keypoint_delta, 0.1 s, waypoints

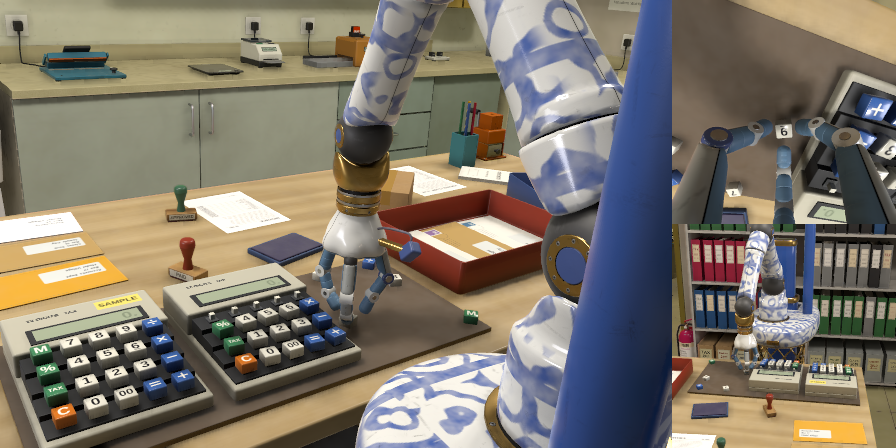R 44 450 840, -1 100 0, -93 -1 -37, 31, tips 0 -24 146, 20 11 147, -20 12 146. Base. Camera 487, 2 36 93, 100 -6 0

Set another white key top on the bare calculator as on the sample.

R499509499496500499505500503t500502500i497499500m502499500 B500500500
